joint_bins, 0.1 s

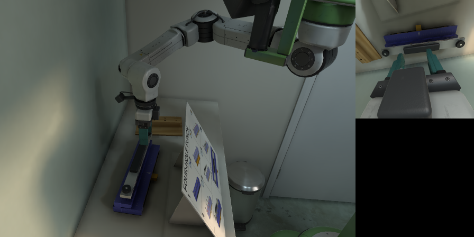R joints 15 91 -105 93 -90 74 52, 737 258 192, 0 0 -100, -44 90 0, 60. Torso joints 505. Base. Camera 304 832 769, 39 -72 -57, -86 -51 5

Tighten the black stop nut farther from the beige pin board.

128 128 128 128 128 128 128 164 128 128 128 128
